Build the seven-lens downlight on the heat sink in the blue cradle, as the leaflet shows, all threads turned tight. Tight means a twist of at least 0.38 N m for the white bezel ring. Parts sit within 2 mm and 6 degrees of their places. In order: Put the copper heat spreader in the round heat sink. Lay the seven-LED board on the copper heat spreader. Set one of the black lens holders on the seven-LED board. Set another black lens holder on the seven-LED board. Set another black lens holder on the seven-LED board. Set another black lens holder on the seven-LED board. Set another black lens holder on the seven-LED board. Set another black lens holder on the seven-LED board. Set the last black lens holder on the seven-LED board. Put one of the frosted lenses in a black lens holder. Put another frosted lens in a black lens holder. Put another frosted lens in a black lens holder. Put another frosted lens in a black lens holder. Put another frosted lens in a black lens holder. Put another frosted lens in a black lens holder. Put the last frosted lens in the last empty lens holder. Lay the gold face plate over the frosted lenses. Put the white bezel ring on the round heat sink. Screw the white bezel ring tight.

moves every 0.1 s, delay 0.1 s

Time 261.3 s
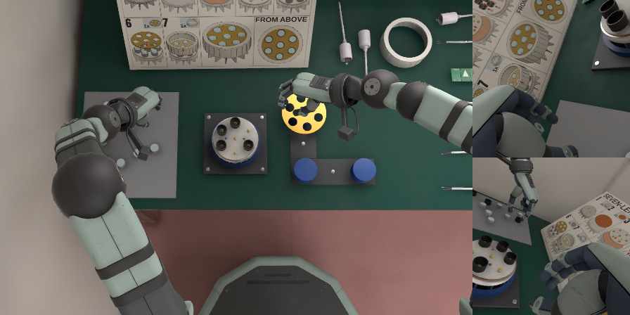C577 R529745333467593483418481555017t512525604i520555605m505555605r491534555e608668285 L452762338500600499452500413020t512483605i513439605m505463562r492467555e452661277

L464507514501488501500
L473505511500490501500
L483503507500493500500
L492501503
hold
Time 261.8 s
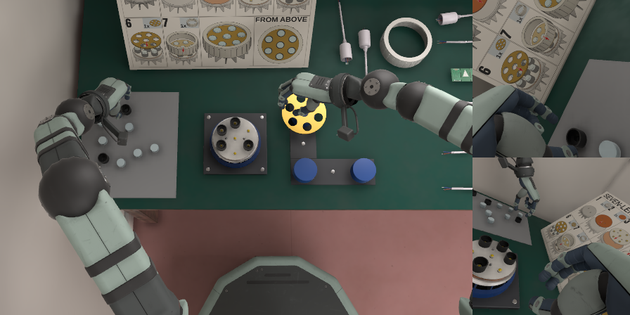C577 R529745333467593483418481555017t512525604i520555605m505555605r491534555e608667285 L439765343501600499465500406020t512483605i513439605m505463562r492467555e447667277

hold
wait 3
L502498500
hold
hold
hold
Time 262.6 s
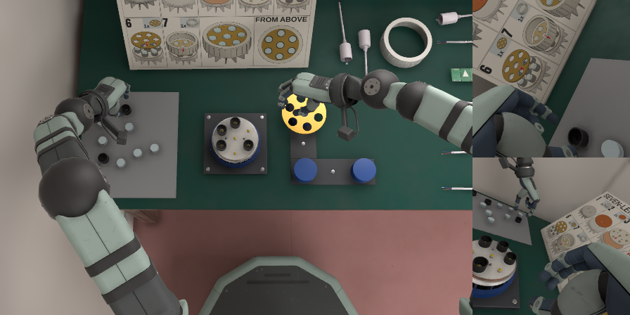C577 R529745333467593483418481555017t512525604i520555605m505555605r491534555e608667285 L439764343500600500465500406020t512483605i513439605m505463562r492467555e447667277

L501507498
L502515498t500497500
L502518498t500493500i499504501
L501515499t500491500i500507501
L501509499t500494500i500510500
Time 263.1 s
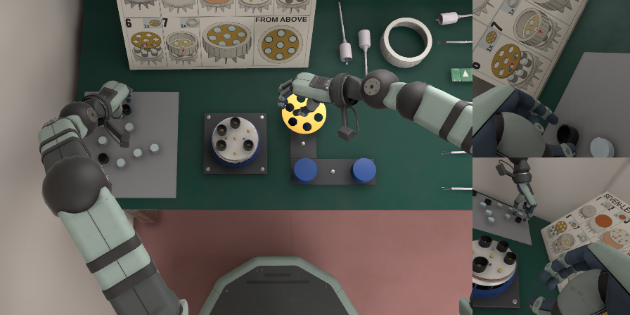C577 R529745333467593483418481555017t512525604i520555605m505555605r491534555e608668285 L439771343501600500465500406013t512478605i512442606m505463562r492467555e446672279

Lt500495500
Lt500498499i500504499
Lt501495498i501505498m500500499r500499499
Lm500500497r500500498
L501498499r500500497
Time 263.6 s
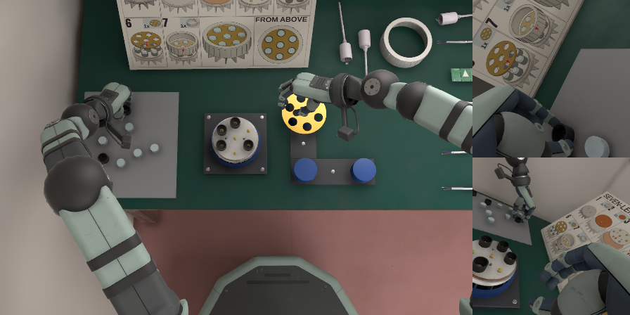C577 R529745333467593483418481555017t512525604i520555605m505555605r491534555e608667285 L440772343500600500465500406009t513476604i513445605m505463561r492466554e446673279

L501489499t500495499m500500497
L505479498
L520475495500505501500
L537477491500510500500m500500499r500499499
L549481489500514500500
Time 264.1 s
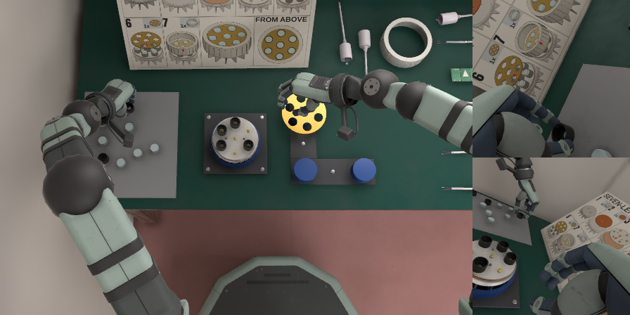C577 R529745333467593483418481555017t512525604i520555605m505555605r491534555e608667285 L447763341500600500459500409009t512476604i513445605m505463558r492466552e451664278

L554484488500516500500
L555486487500516500500
L555486487500516500500
L555487487500515499500
L555488487500515499500
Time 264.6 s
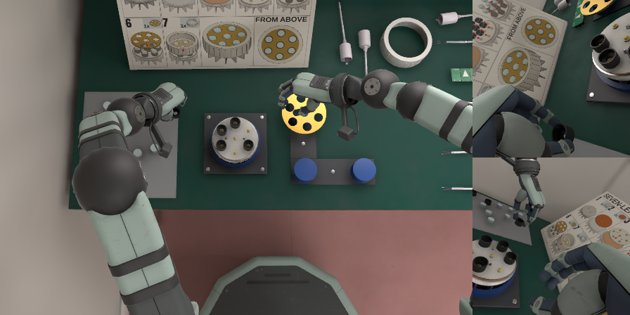C577 R529745333467593483418481555017t512525604i520555605m505555605r491534555e608668285 L475756335500600500435500424009t512476604i513445605m505463557r492465551e464654277

L555492487500514500500
L555497487500512500500
L553501487500510500500
L548502488500509500500
L537502491500507499500
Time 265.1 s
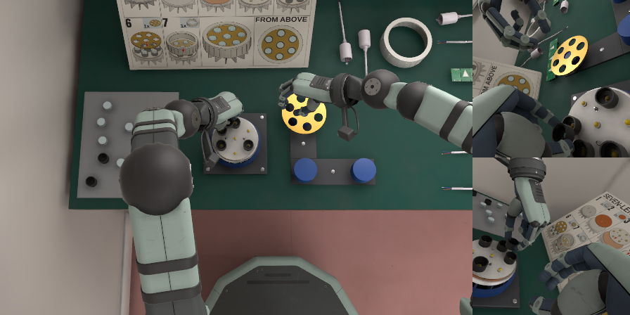C577 R529745333467593483418481555017t512525604i520555605m505555605r491534555e608668285 L503755329499600500420500439009t512476604i513445605m505463557r492465551e479651278

L525502493500505499500
L512504496
L504506498
L500505499
L499503499
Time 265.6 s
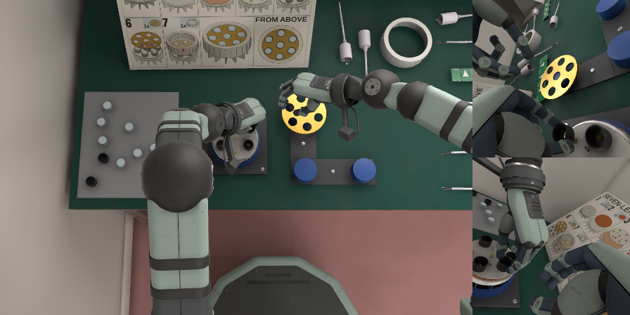C577 R529745333467593483418481555017t512525604i520555605m505555605r491534555e608668285 L510758327500600500418500443009t512476604i513445605m505463557r492465551e483653279

hold
hold
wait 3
L499500499
hold
hold
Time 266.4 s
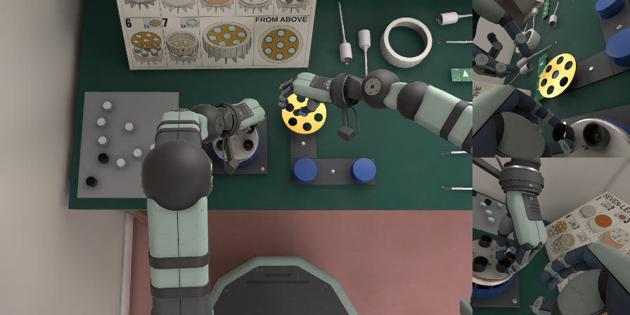C577 R529745333467593483418481555017t512525604i520555605m505555605r491534555e608667285 L509758327500600500418500443009t512476604i513445605m505463557r492465551e483653279

hold
L499501498
L499503498
L499505499
L500504499
L500503499
L500502499
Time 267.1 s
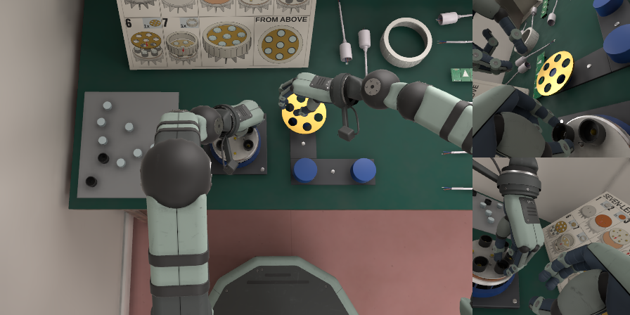C577 R529745333467593483418481555017t512525604i520555605m505555605r491534555e608668285 L509760327500600500418500443009t512476604i513445605m505463557r492465551e482654280

L500501499
hold
hold
Lt500497500i500502500
Lt500501500i500501500
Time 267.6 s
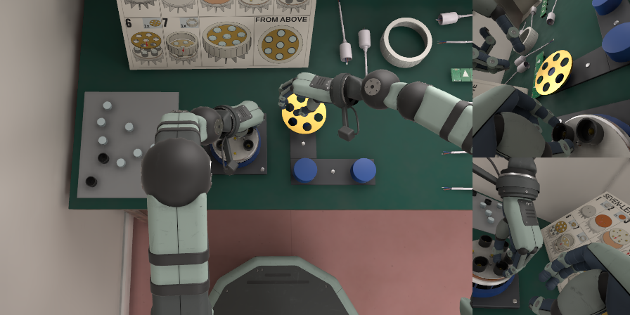C577 R529745333467593483418481555017t512525604i520555605m505555605r491534555e608667285 L509761327500600500418500443010t512476604i513445605m505463557r492465551e482655280

Li500499500
hold
Lt500501500i500499500
Li500499500
Lt500503500i500497500
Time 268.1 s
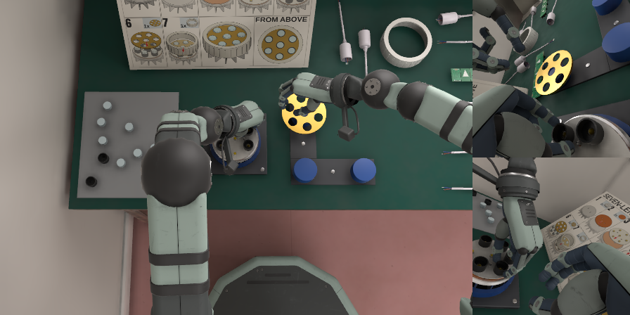C577 R529745333467593483418481555017t512525604i520555605m505555605r491534555e608668285 L509761327500600500418500443012t512478605i513444606m505463557r492465551e482655280

L500498499t500503500i500497500m500500501r500500501
L500490499m500500502r500501502
L498482499500499500500r500501503
L486482496500493500500t501502500i500498500m500500502
L471486494500487500500m500500502r500500502
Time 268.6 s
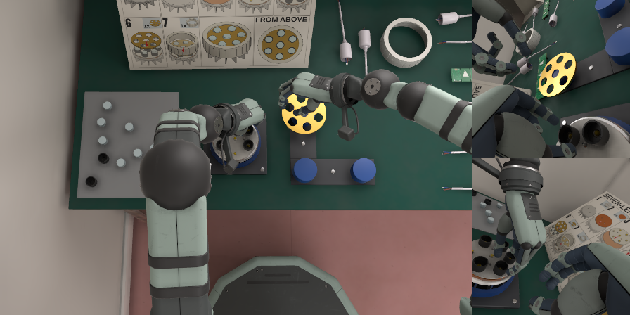C577 R529745333467593483418481555017t512525604i520555605m505555605r491534555e608667285 L508756327500600500419500442016t512481604i513440606m505463559r492466554e481650277

L459493492500481500500t500502500m500500502
L452498492500478500500m500500502r500500501
L449501491500476501500
L449502491500475501500m500500501
L451504491500472500500
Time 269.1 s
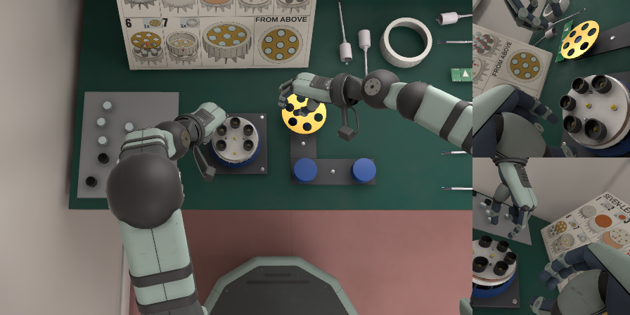C577 R529745333467593483418481555017t512525604i520555605m505555605r491534555e608668285 L485754323500600500446500416019t513483605i513439606m505463562r492466555e471645272

L451507491500470500500
L452509491500470501500
L452509492500469501500
L453509492500469500500
L453509491500469500500
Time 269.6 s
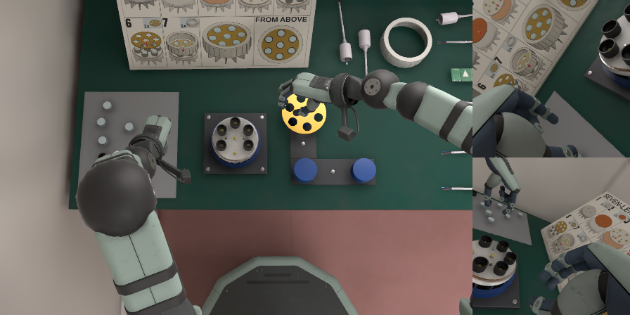C577 R529745333467593483418481555017t512525604i520555605m505555605r491534555e608668285 L459758319500600500498500400019t513483605i513439606m505463562r492466555e465646272

L452509491500469501500
L453508492500469501500
L457508492500471501500
L462507493500475500500
L471505494500481500500
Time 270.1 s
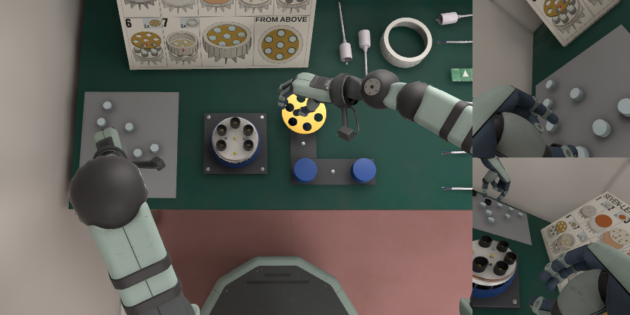C577 R529745333467593483418481555017t512525604i520555605m505555605r491534555e608668285 L435763316500600500550500413019t513483605i513439606m505463562r492466555e462651274

L480503496500486501500
L490501497
hold
L501498499500500500500
hold
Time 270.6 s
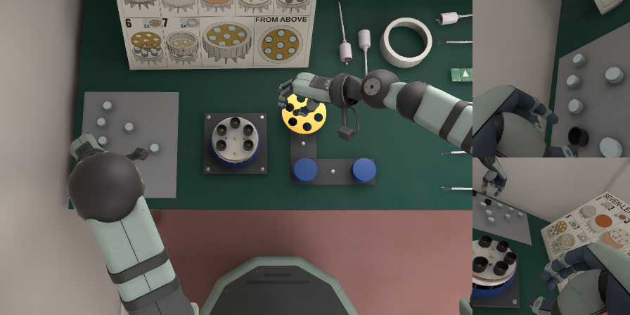C577 R529745333467593483418481555017t512525604i520555605m505555605r491534555e608668285 L428765314500600500564500423019t513483605i513439606m505463562r492466555e461652275

L501501499
L500508500
L500515500t500498500i500502500
L501517500t500494500i500506500
L501515500t500491500i500509500
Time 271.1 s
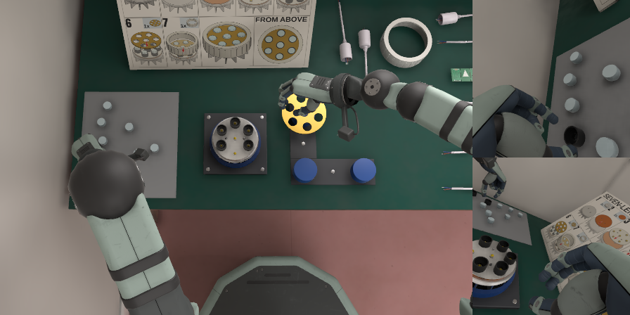C577 R529745333467593483418481555017t512525604i520555605m505555605r491534555e608668285 L428769315500600500564500423018t513482605i513440606m505463562r492466555e460657278

L500508499t500490500i500506500
Lt500496500i500506500
Lt500498499i500505499
Li501506498m500500498r500500498
Lt500497499m500500497
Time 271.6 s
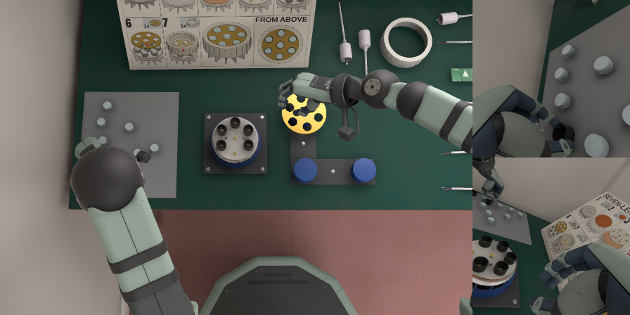C577 R529745333467593483418481555017t512525604i520555605m505555605r491534555e608668285 L428772315500600500564500423010t512477605i512446606m505463562r492466555e460659279

L501498499r500500497
L501491499i500503499m500500497
L504482499500501500500
L516478499500507500500
L530478500500514500500t501495499r500499499
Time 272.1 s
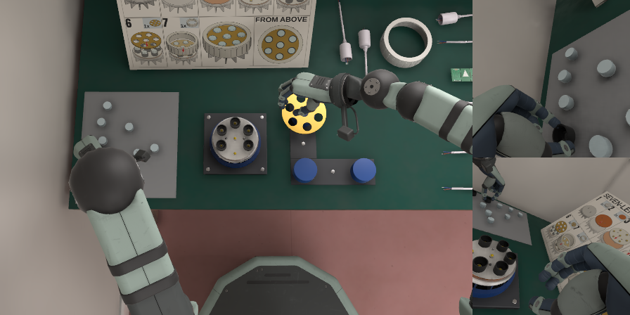C577 R529745333467593483418481555017t512525604i520555605m505555605r491534555e608668285 L429767315500600500563500422010t512477605i513446605m505463558r492466552e462653276

L542483500500519500500
L549487499500522500500
L551489499500524500500
L551489499501524499500
L551489499500524499500
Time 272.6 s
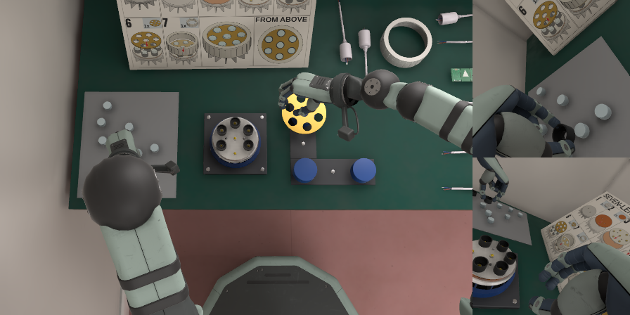C577 R529745333467593483418481555017t512525604i520555605m505555605r491534555e608668285 L452760315499600500530500404010t513477605i513446605m505463558r492465551e469645272

L551490499500524500500
L552489499500524500500
L552490498500523499500
L551493499500521499500e520497498
L550497499500518499500e525500501
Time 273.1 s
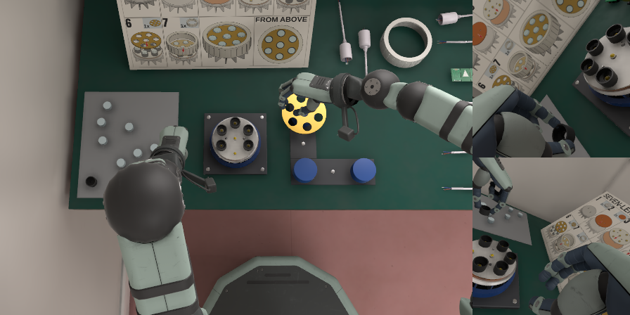C577 R529745333467593483418481555017t512525604i520555605m505555605r491534555e608668285 L479755314500600500487500401010t513477605i513446605m505463558r492465551e478641269

L548500499500514499500e526503503
L543502499500511500500
L532503499500508500500
L521502499500505500500
L510504499
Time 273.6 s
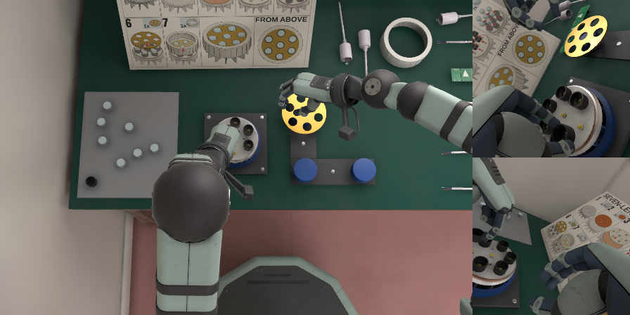C577 R529745333467593483418481555017t512525604i520555605m505555605r491534555e608668285 L500756314500600500466499406010t513477605i513446605m505463558r492465551e490642270

L503506499
L500505499501500499500
L500503499
hold
hold
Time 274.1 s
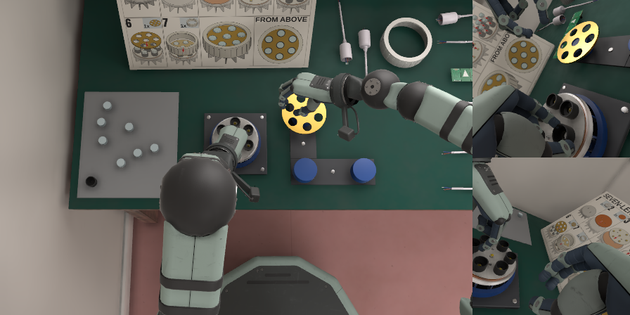C577 R529745333467593483418481555017t512525604i520555605m505555605r491534555e608668285 L502758314500600500465500406010t513477605i513446605m505463558r492465551e490644272

Lt500496499
hold
hold
L498501500
L498503501
L499504501
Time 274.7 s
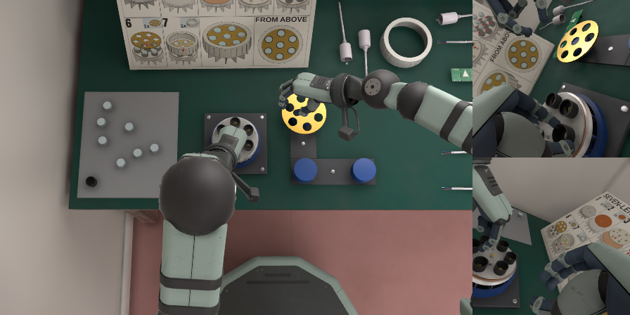C577 R529745333467593483418481555017t512525604i520555605m505555605r491534555e608668285 L501759314500600500465500406010t513477605i513446605m505463558r492465551e489645272

L499504500
L500503499
L500502499
hold
hold
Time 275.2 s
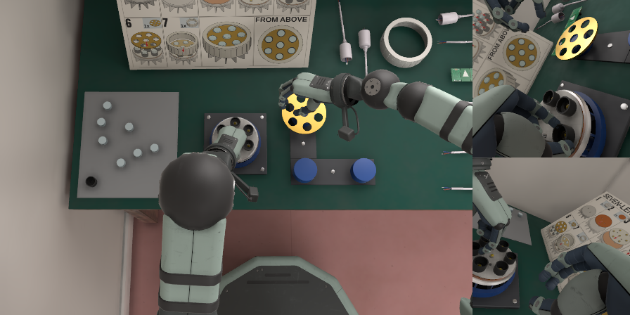C577 R529745333467593483418481555017t512525604i520555605m505555605r491534555e608668285 L501761315500600500465500406010t513477604i513446605m505463558r492465551e489646273

hold
Lt500498500i501502500
L500499499500499500500t500499500i500500501
Lt500501500i500499500
L500500499500500500500
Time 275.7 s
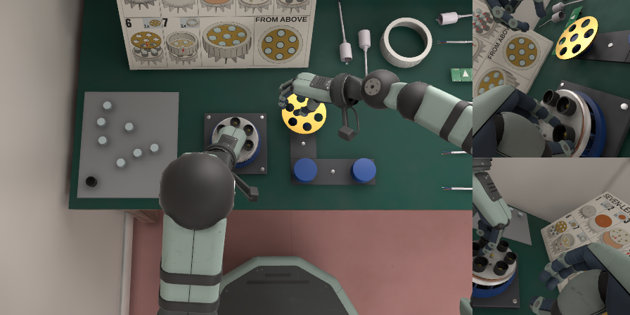C577 R529745333467593483418481555017t512525604i520555605m505555605r491534555e608668285 L501761315500600500466500406011t512478605i513444606m505463558r492465551e490646273

Lt500502500i500499499
hold
Lt500504500i500496500
L500497498t500503500m500500502r500500502
L500489498r500501503
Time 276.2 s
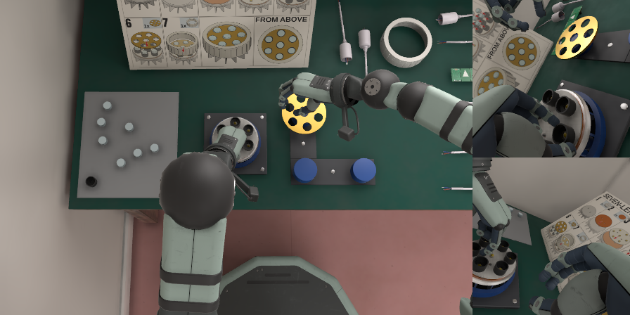C577 R529745333467593483418481555017t512525604i520555605m505555605r491534555e608668285 L501760315500600500466500406016t512481605i513441605m505463558r492465551e490646273

L497481498m500500504r500501503
L482482496500497500500t501502500i500498500
L465489493500493500500r500500502
L452497491500490500500t500501500r500500501
L447502490500488500500
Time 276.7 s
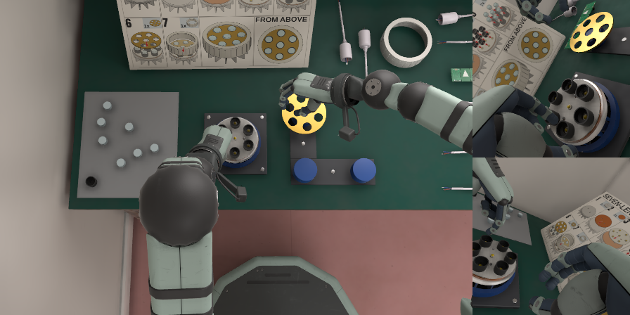C577 R529745333467593483418481555017t512525604i520555605m505555605r491534555e608668285 L489754312500600500474500403019t513483605i513439605m505463562r492466555e481640268

L446506490499487500500
L446508489499486501500
L446508489500486501500
L447509489500486501500
L447509490500486500500
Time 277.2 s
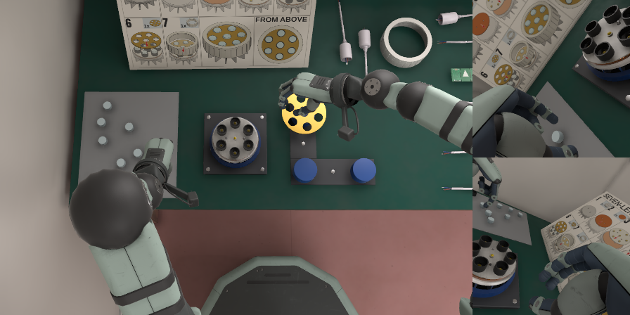C577 R529745333467593483418481555017t512525604i520555605m505555605r491534555e608668285 L461758307500600500499500400020t513483605i513439605m505463562r492466555e462643267

L447509490500485500500
L447509489500485500500
L448508489500486501500
L451507490500487501500
L456507491500487501500
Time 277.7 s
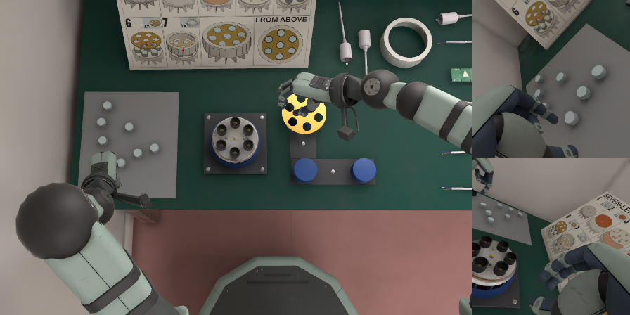C577 R529745333467593483418481555017t512525604i520555605m505555605r491534555e608668285 L433763303500600500524500403020t513483605i513439605m505463562r492466555e447648264

L466505493500490500500
L477503495500494500500
L489501497500497501500
hold
hold
